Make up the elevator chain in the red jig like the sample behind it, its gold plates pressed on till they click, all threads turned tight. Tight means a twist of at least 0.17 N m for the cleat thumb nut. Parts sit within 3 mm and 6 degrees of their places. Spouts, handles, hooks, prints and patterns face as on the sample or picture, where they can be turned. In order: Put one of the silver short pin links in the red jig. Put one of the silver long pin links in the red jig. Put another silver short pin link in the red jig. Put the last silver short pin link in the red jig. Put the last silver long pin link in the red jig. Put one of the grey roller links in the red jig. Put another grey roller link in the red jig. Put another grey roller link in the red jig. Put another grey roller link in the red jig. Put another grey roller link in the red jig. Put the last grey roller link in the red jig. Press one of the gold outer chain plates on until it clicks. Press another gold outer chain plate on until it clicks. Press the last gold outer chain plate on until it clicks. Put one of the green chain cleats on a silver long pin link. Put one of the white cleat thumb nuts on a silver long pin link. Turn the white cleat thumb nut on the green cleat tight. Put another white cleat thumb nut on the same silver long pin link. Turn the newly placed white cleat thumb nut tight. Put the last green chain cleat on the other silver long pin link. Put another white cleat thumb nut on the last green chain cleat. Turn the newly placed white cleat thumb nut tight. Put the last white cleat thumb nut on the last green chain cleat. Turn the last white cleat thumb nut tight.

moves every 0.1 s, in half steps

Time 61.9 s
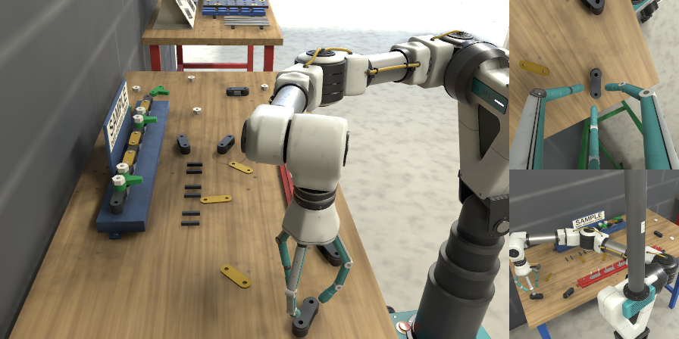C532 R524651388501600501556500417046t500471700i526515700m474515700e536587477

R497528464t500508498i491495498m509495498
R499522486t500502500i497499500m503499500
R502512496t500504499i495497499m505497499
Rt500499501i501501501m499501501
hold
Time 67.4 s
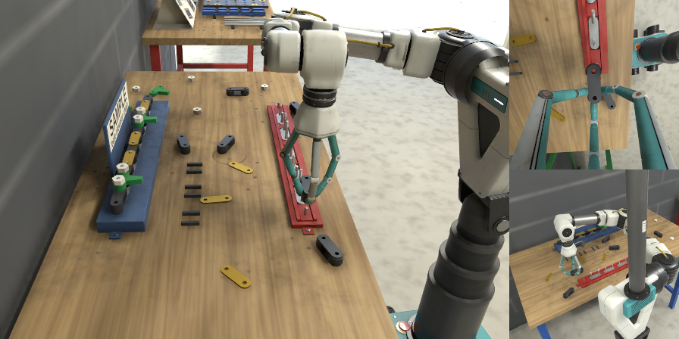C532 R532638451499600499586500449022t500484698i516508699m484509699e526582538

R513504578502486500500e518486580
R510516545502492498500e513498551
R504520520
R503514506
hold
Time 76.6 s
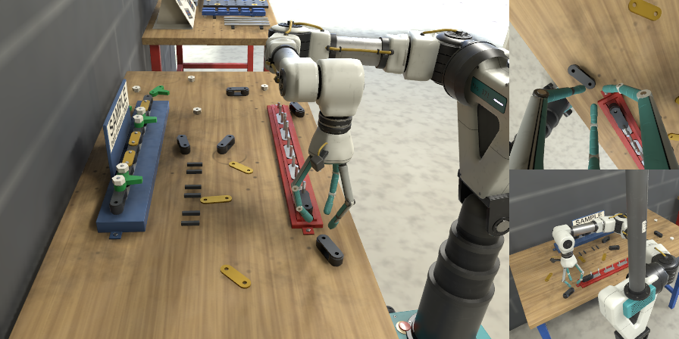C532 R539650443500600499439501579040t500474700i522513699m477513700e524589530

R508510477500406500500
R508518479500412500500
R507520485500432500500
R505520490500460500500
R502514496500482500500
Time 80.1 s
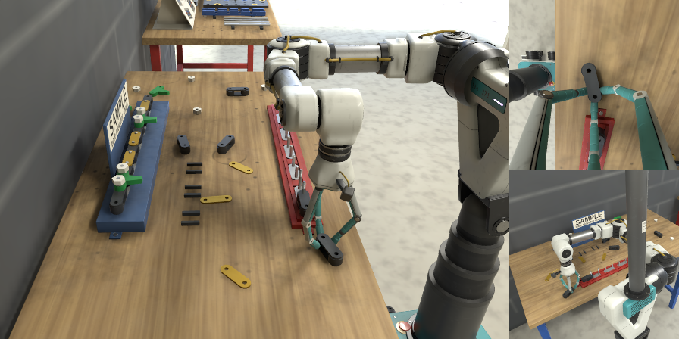C532 R540662440501600499405501532022t500484699i517510699m485509699e524596527

R498444524500504500500m516490494
R493432552500510500500
R490426581500516500500i480489493m518490494e510460583
R486430607500520500500t500515495i478488491m520489492
R484434621500520500500t500517494i475486490m522487491
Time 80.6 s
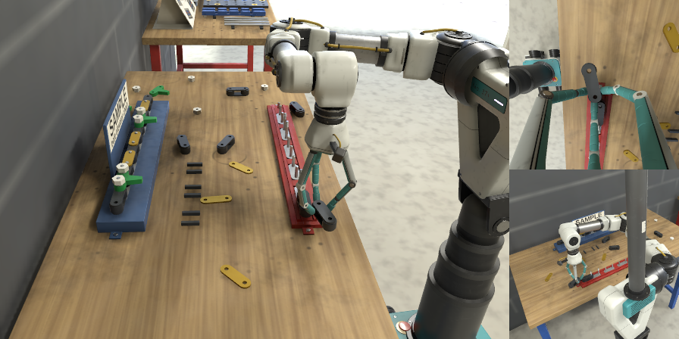C532 R538648455500600499409501540022t500484699i516510699m485509699e526589539

R482442627502522500500t500518494i474485489m524486490
R482446629502522500500m524487490
R481450631502522500500
R483450631502522500500
R484460629500520500500
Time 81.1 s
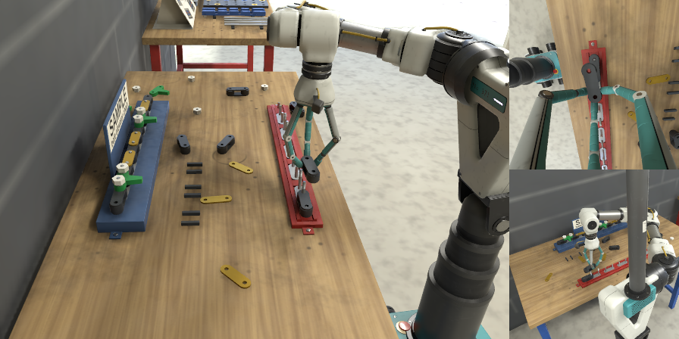C532 R533637482500600499416500554022t500484699i516510699m485509699e534586566

R484476623500520500500e573498617
R488500601500516498500
R492522568502512498500
R497532532
R499530510
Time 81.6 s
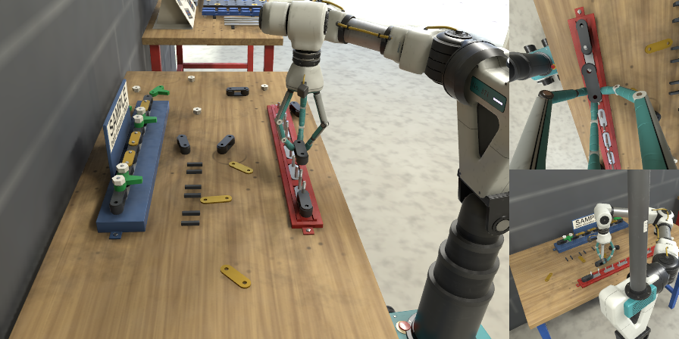C532 R531640499501600499422501562022t500484699i516510699m485509699e546587584

R502518500
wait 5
Ri474486489m524488491
hold
hold
R502496498498500502500
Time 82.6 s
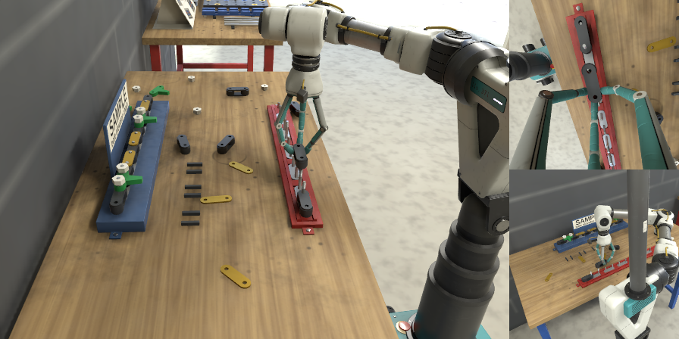C532 R531642499501600500422501562022t500484699i516510699m486509699e546588584

R504498500496500504500
R504500502493500505500
R506502505493498507500
R504502504493498505500
R504502502495498506500
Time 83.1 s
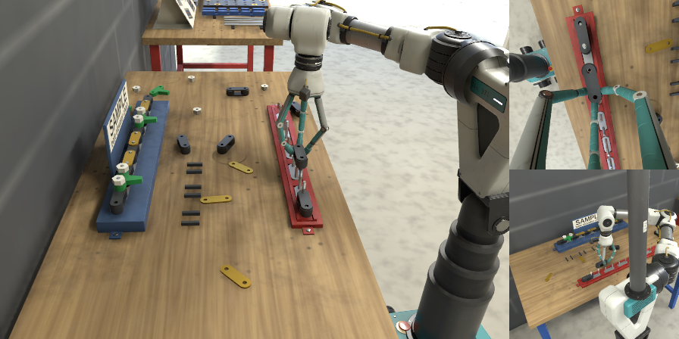C532 R531642500497600496421500561022t500484699i516510699m485509699e549589587

R502502500
R502506498498500502500
R504508498
R504510498i473486488m525489490
R504512498
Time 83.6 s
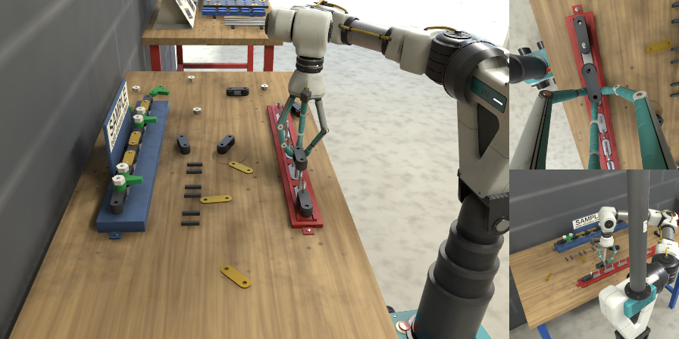C532 R531644500496600494421500561022t500484699i516510699m486509699e550590589

R502512498
R502512498
R502510498
R502510498
R502510498
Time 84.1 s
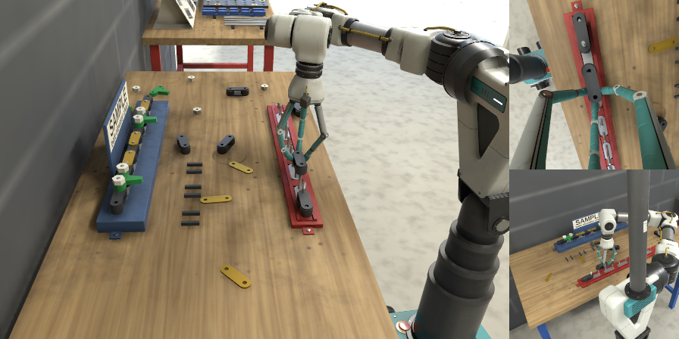C532 R531647500496600494421500561022t500484699i516511699m486510699e550592589

R502512498
R502512498
R502512498
R502510498
R502510498
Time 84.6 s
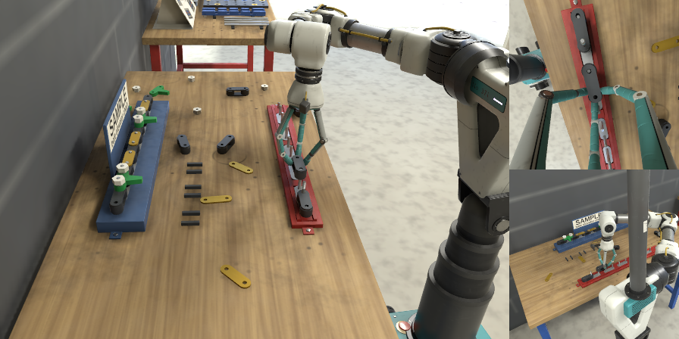C532 R531650500496600494421500561022t500484699i516511699m486510699e551593589

R502510498
R502512498
R502512498
R502512498
R504512498
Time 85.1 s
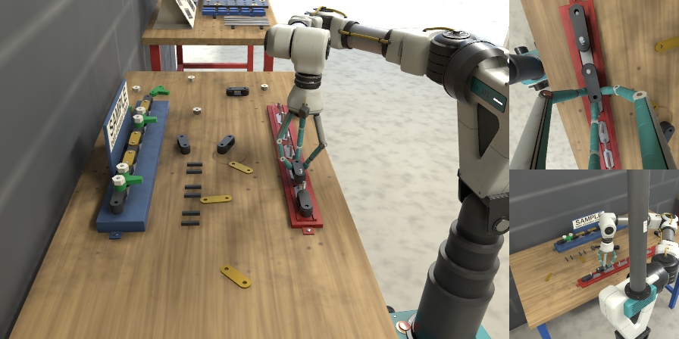C532 R531654500496600494421500561022t500484699i516511699m486510699e551594590

R504510498t500517494i473487488m524489491
R502510498
R502510498
R502512498
R502510498
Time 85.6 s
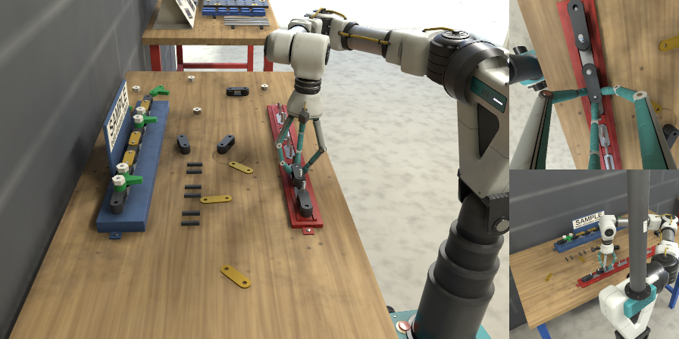C532 R531657500496600495421500561022t500485699i516511699m486510699e551595590

R502508498
R502504498
hold
hold
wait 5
R502498498t500508498i486493495m512495496
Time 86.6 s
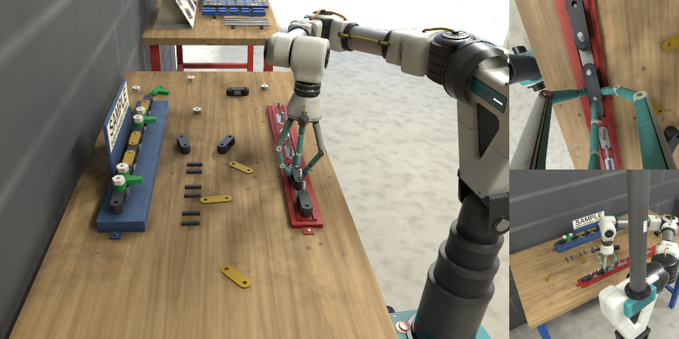C532 R531658500496600494421500561022t500485699i516511699m486510699e551596590

Rt500501500i500500501m500500501
Rt500499500i501500500m499500500
Rt500499500i501501500m499501500
Rt500498499i501501499m499501499
Rt500498499i502501499m498501499
Rt500492500i505502500m495503500
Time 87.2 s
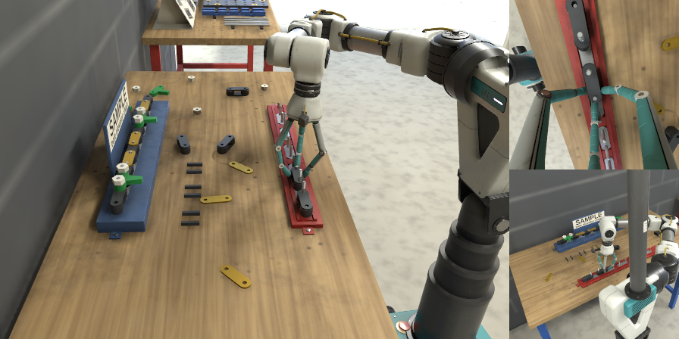C532 R531658500496600494421500561028t500481698i518513699m483511699e551596590

Ri504501500
Rt500495501m496501500
Rm498500500
R502488498
R502472498
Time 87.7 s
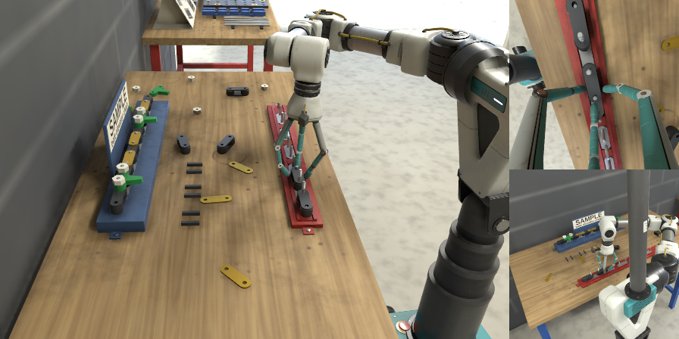C532 R531657500496600494421500561039t500474699i522514699m478513699e551596590

R487454507
R464444521500498500500e511474511
R432448540502496500500
R408460556502492498500
R393474564502490498500
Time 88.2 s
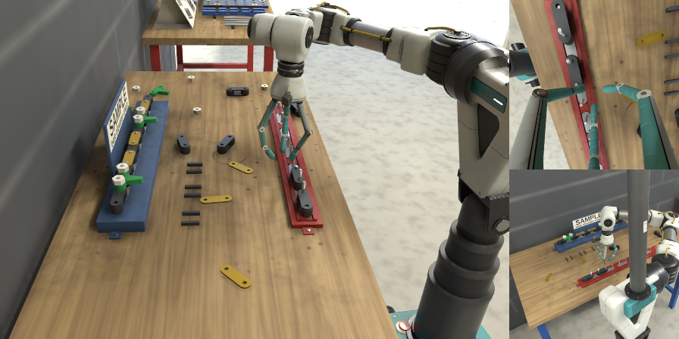C532 R519648507497600495419501559039t500474699i522514699m478513699e553592592

R387486568502490498500
R385492569504490500500
R385496569504490500500
R385498569504490500500
R385498569504490500500
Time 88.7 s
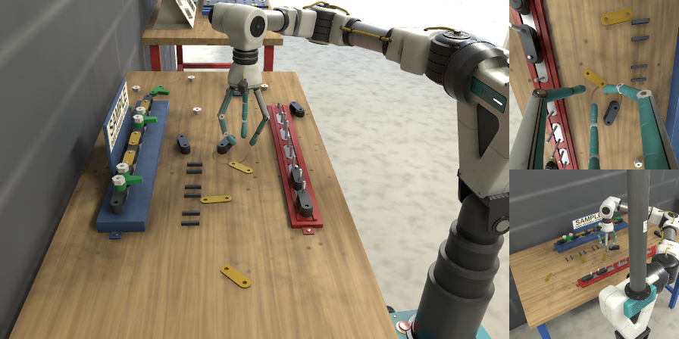C532 R497647521499600496415501553039t500474699i522514699m478513699e552592591

R385498567504490500500
R385496567504490500500e475490471
R385498567504490500500
R385498569504490500500
R389504568504490500500
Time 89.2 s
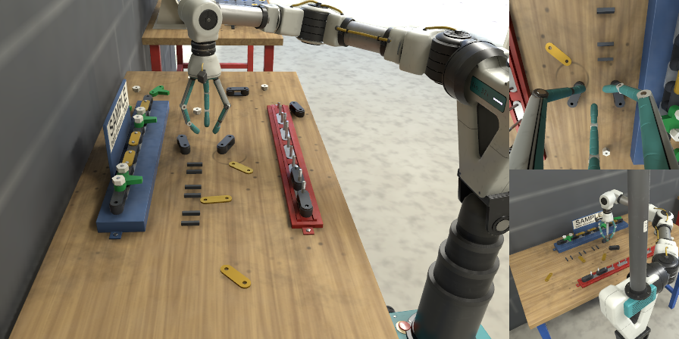C532 R470647537501600498411502546039t500474699i522514699m478513699e546590584

R393512564504492500500
R413522552504492502500
R438530536
R466532519
R487526509
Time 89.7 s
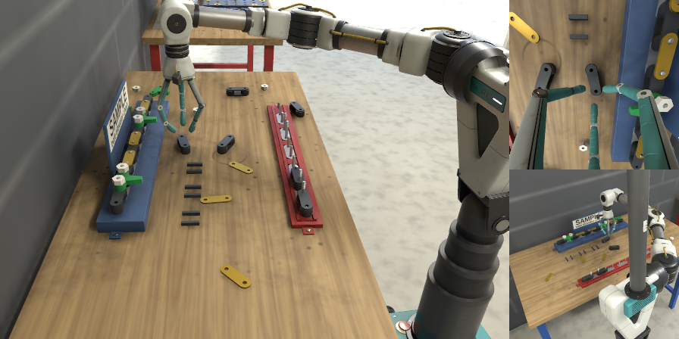C532 R455653546501600499410501543039t500474699i522514699m478513699e539590575

R498516502
hold
hold
R504496498500500500500
hold
R502496498
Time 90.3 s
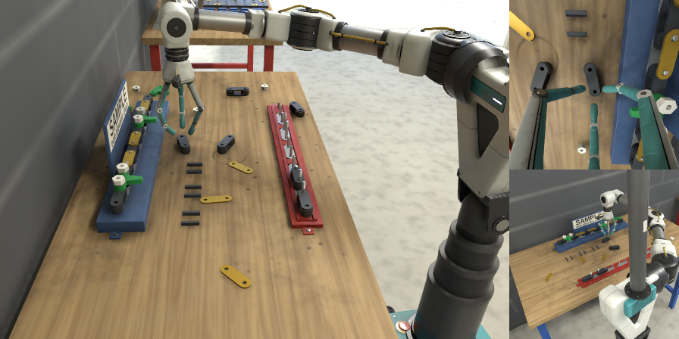C532 R454655547500600500410501543039t500474699i522514699m478513699e539591575

hold
hold
hold
R502510498
R500522498
R500532498
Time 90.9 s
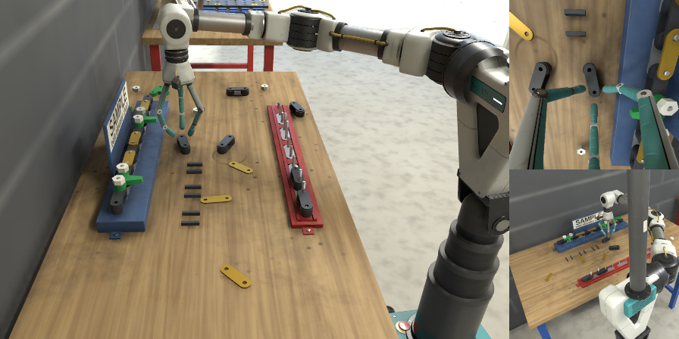C532 R454656546501600500410501543039t500474699i522514699m478513699e539592574

R500532498
R502526498
R504518498
R504510498
hold
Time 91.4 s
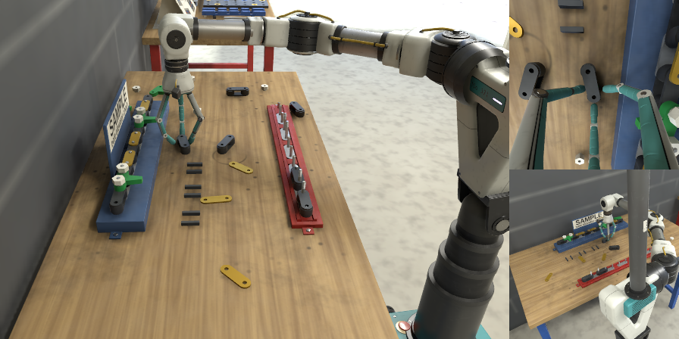C532 R454662547501600500410501543039t500474699i522514699m478513699e539594574

hold
R502496498
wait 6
R504496498t500505500i496497500m503498500
hold
Rt500505500m503498500
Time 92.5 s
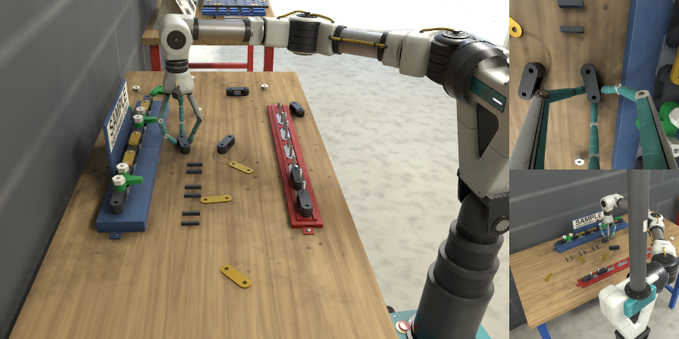C532 R454662547501600500410501543031t500478699i519511699m480512699e539594575

Rt500505500i496497500m503498500
R502496498t500505500m503498500
Rt500499500i496498500m503498500
Ri501500500m504498501
Rt500504499i496498499m503498499
Rt500513496i487492495m512493495
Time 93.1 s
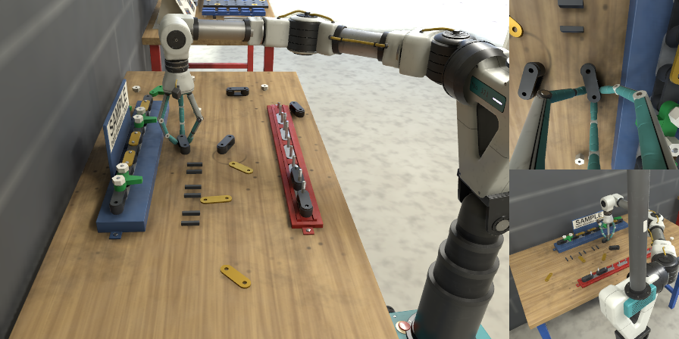C532 R454662547501600500410501543026t500480700i517510700m483509700e539594574

Rt500516495i481490493m517491493
R504490498i482490493
R506480499i482489493
R518466504t500512497
R539452512500502500500
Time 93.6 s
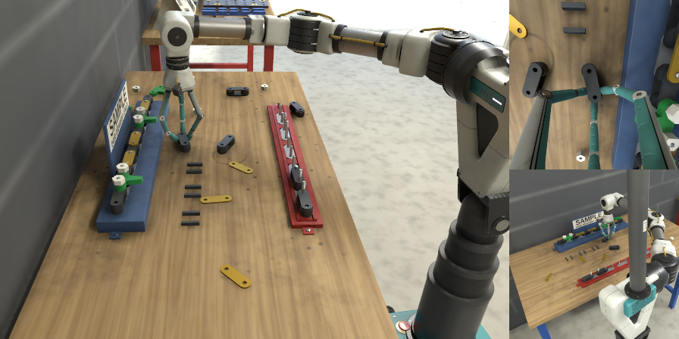C532 R455659547500600500410500543022t500483699i516510699m485509699e540593575

R568446525500506500500t500513496i480489492m517491493
R595444537500508500500t500514495i479488491m518490493
R616448545500510500500t500516494i477487490m520489492
R626452548498512500500t500518494i474485489m523488491
R630456549498514498500
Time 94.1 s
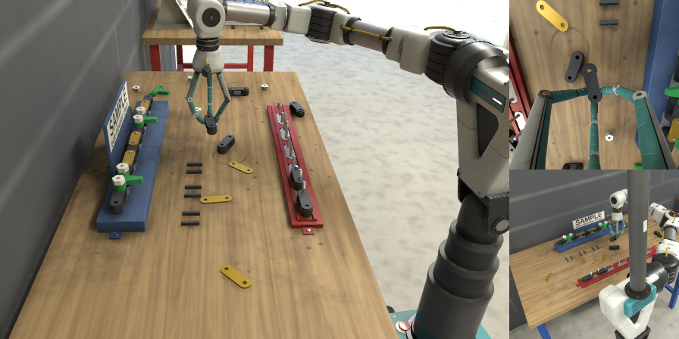C532 R473650554499600500412500548022t500484698i516510699m485509699e553591592

R630458549498514498500
R632458549500512498500
R632458549500512498500
R632458549500512498500
R630460549498512498500
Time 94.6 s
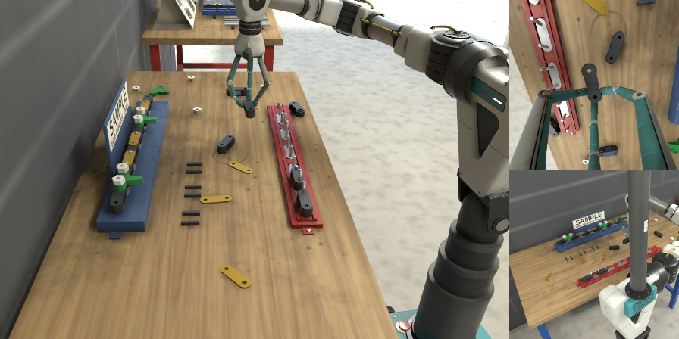C532 R503641566499600500417499556022t500484698i516510699m485509698e576590608

R628464548498512498500
R624472546500512498500
R605486538500510498500
R578504528
R549516517
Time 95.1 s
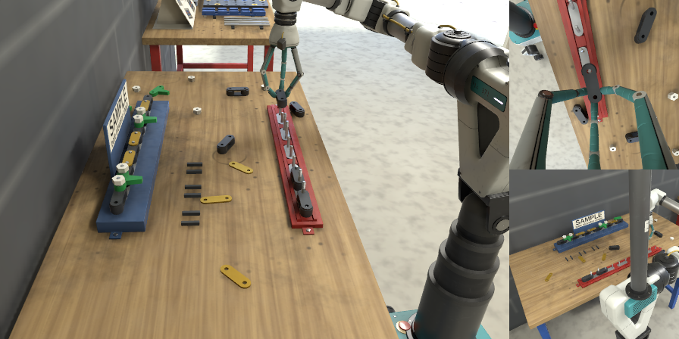C532 R524639575500600500422500562022t500484698i516510699m485509698e598589617

R526518506
R510514501t500517494i473486488m523489491
hold
R502500498
hold
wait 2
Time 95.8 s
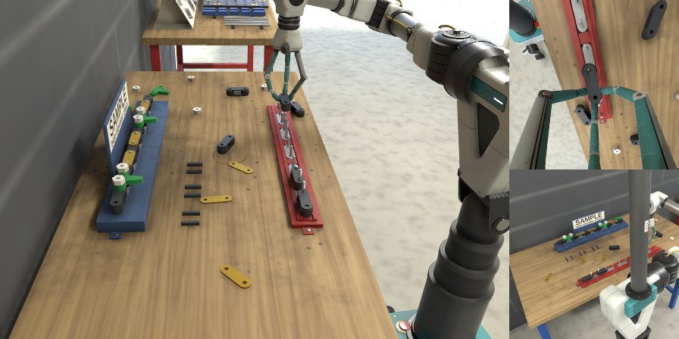C532 R526641576500600500422500562022t500484698i516510699m485509699e602589618

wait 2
R502496498498500502500
R504498500496500504500
R504500502495498506500
R504502502495498508500m523490491
R504502502495498508500e527504507
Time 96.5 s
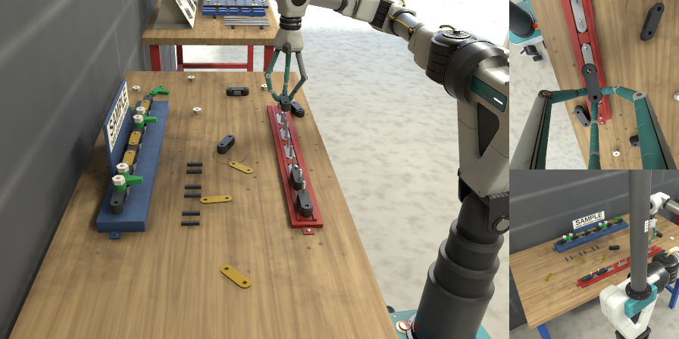C532 R526642576497600497421500561022t500484698i516510699m485510698e604589618

R504502500495498506500
R504504500
R502506498498500502500
R502508498
R502510498
